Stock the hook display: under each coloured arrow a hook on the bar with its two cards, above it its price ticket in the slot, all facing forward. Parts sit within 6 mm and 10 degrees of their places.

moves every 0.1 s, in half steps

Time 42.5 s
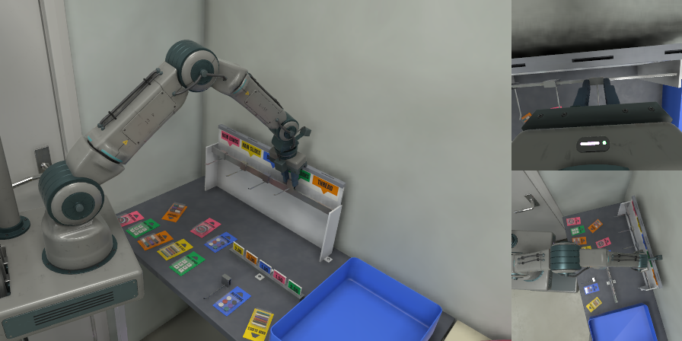C529 R544670541524594525573500431025e470566485

R500510500
R500510500
R500510500
R501510498
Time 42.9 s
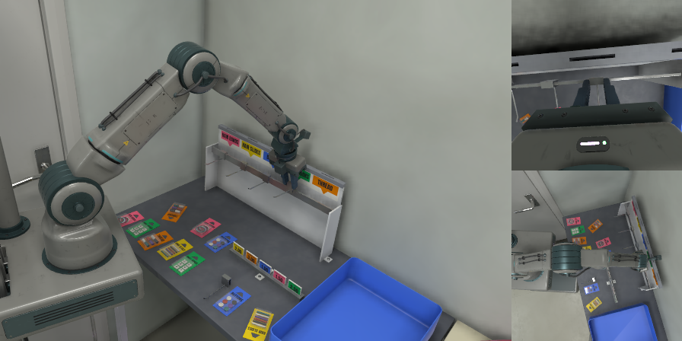C529 R544672541524594525573500431025e471567486

R501510498
R500510500
R500510500
R500510500
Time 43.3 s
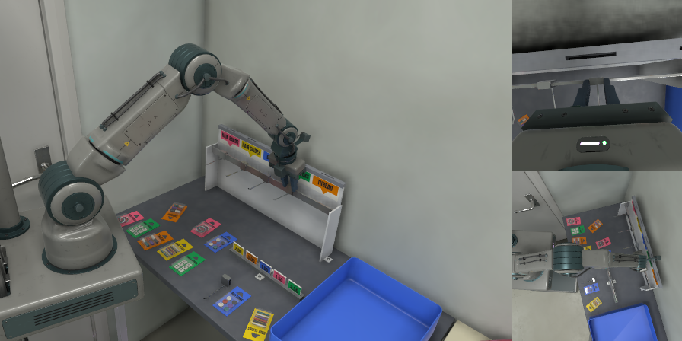C529 R545674541524594525573500431025e472568486

R500508500
hold
hold
R500504500500500500517
hold
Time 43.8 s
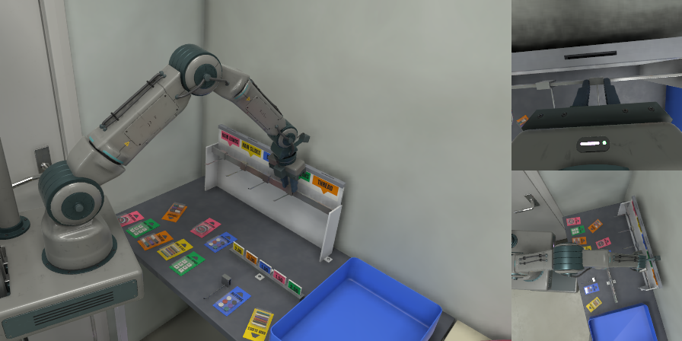C529 R544675541524594525573500431040e472568486

hold
hold
R498496496
R492480490
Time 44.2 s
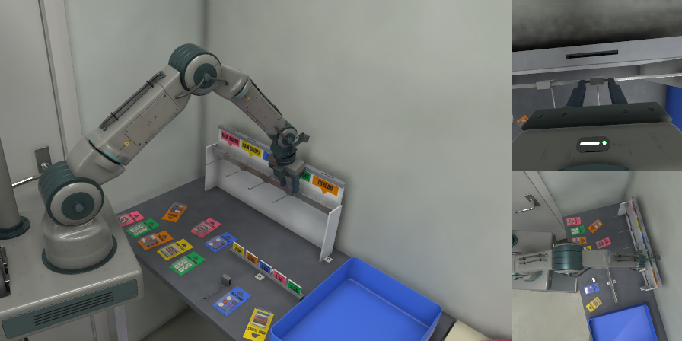C529 R544675541524594525573500431042e472568486

R479474477498500499500
R464484463496502495500
R449506449494502494500
R434526432493502493500
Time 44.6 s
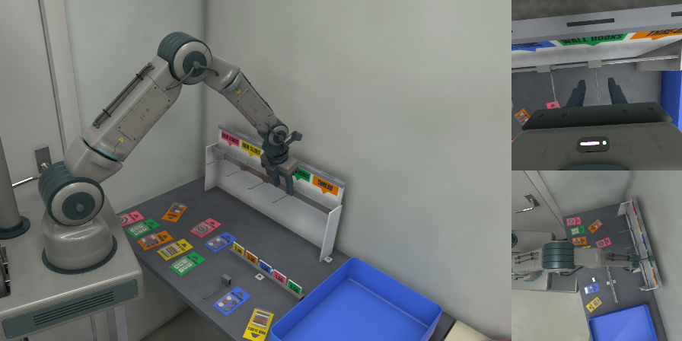C529 R537672533527594523572496431042e466560483

R425538417493502493500
R421542412494502494500
R423544408495500497500
R426544408
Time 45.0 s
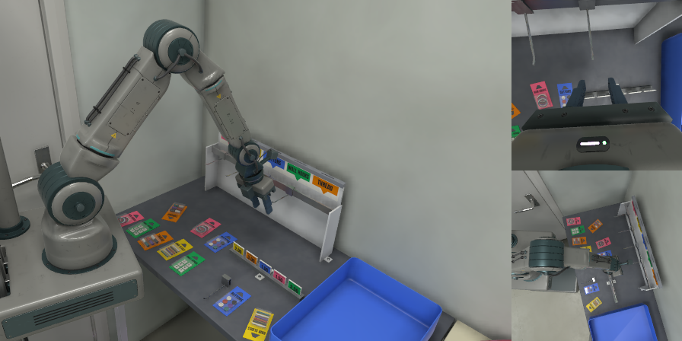C529 R521681514532593518571490430042e460554479

R429546407
R432548405501496503500
R436548403504494505500
R441548403507494507500
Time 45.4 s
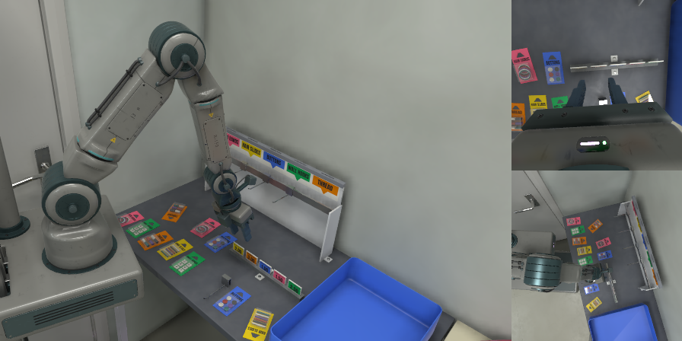C529 R506692493530593520573491432042e466554466

R449552416508494510500
R463564436508494510500
R478566460506496506500
R491554480502496504500
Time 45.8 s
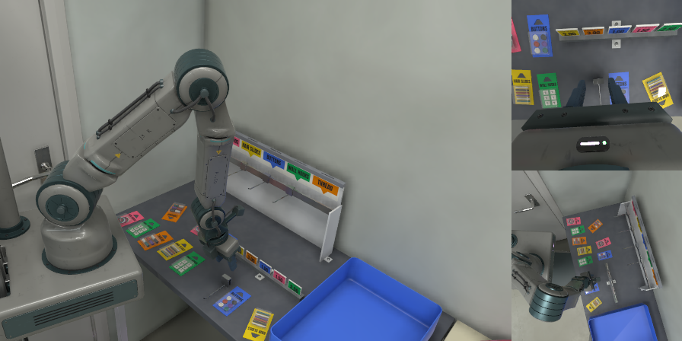C529 R498705478524594526576499435042e480563450

R497534493
R498514499500500500500
hold
R500500500
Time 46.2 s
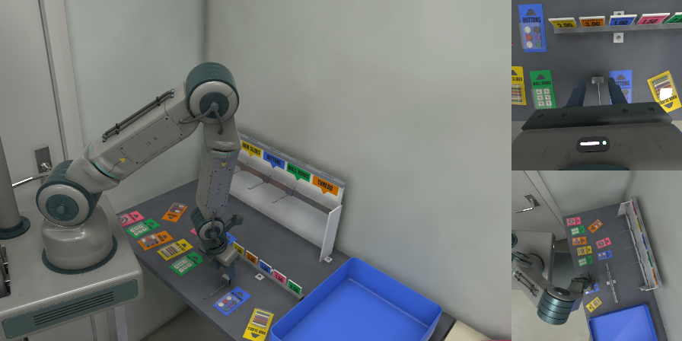C529 R497710478523594527576500436042e484568450

hold
R500504500
R500512500501500498500
R501520498504500498500e520524487
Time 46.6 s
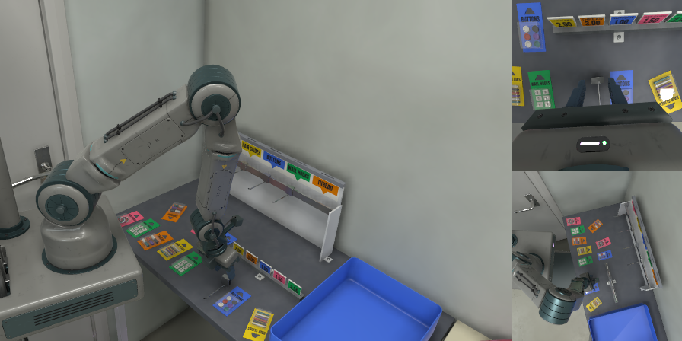C529 R497712478523593527577499436042e485569450

R501524498504500498500e524532484
R501524498504500498500
R502522501502498497500
R502516501502498497500
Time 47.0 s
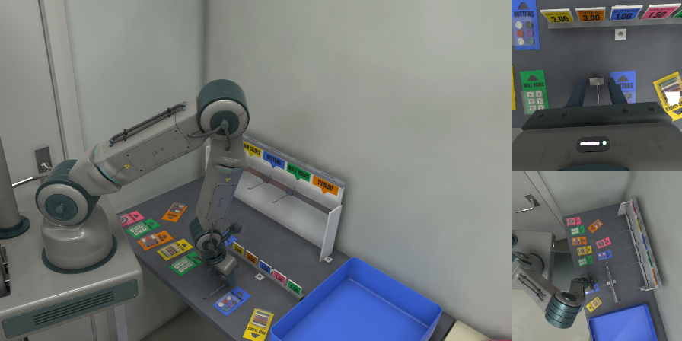C529 R498717477525592529577499436042e490575448

hold
R500500500500500500460
R500500500500500500460
R500500500500500500466
